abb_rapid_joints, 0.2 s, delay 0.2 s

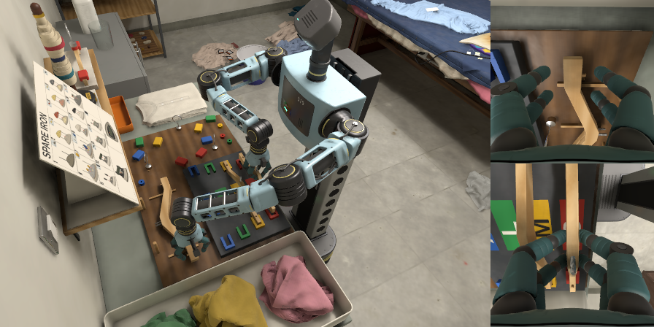R joints 82 8 -93 114 -99 91 106, 288 48 131, 0 -2 -100, -100 0 0, 7, tips 19 -11 130, 19 12 131, -19 12 130, -19 -11 130. L joints 92 21 -118 49 -70 71 24, 614 218 82, 0 0 -100, 100 0 0, 53, tips 19 35 131, 19 -35 131, -19 -35 131, -19 35 131. Torso joints 729. Base. Camera 688 751 1091, -30 -59 -75, -90 43 2
T_ROB_R: MoveAbsJ [82.0,8.3,-92.7,114.3,-98.5,91.0,106.3], vmax, fine, tool0;
T_ROB_R: g_MoveTo 7.0;
T_ROB_R: Set_thumb [18.6,-11.2,129.8];
T_ROB_R: Set_index [18.6,12.1,130.8];
T_ROB_R: Set_middle [-18.6,12.0,130.4];
T_ROB_R: Set_ring [-18.6,-11.3,130.2];
T_ROB_L: MoveAbsJ [92.1,21.2,-118.0,49.1,-69.8,71.1,23.7], vmax, fine, tool0;
T_ROB_L: g_MoveTo 53.0;
T_ROB_L: Set_thumb [18.5,34.6,131.3];
T_ROB_L: Set_index [18.6,-34.5,130.8];
T_ROB_L: Set_middle [-18.6,-34.7,131.1];
T_ROB_L: Set_ring [-18.6,34.5,130.6];
Set_torso [728.6];
Set_base [0.0,0.0,0.0];

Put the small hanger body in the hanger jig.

T_ROB_R: MoveAbsJ [81.0,7.1,-93.9,112.1,-99.0,90.4,105.5], vmax, fine, tool0;
T_ROB_R: g_MoveTo 0.0;
T_ROB_R: Set_thumb [18.7,14.1,114.9];
T_ROB_R: Set_index [18.6,-26.7,102.4];
T_ROB_R: Set_middle [-18.6,-25.3,103.6];
T_ROB_R: Set_ring [-18.6,24.9,103.9];
T_ROB_L: MoveAbsJ [92.1,21.3,-118.0,49.2,-69.9,71.1,23.8], vmax, fine, tool0;
T_ROB_L: g_MoveTo 53.1;
T_ROB_L: Set_index [18.6,-34.7,130.8];
T_ROB_L: Set_middle [-18.6,-34.9,131.1];
T_ROB_L: Set_ring [-18.6,34.8,130.7];
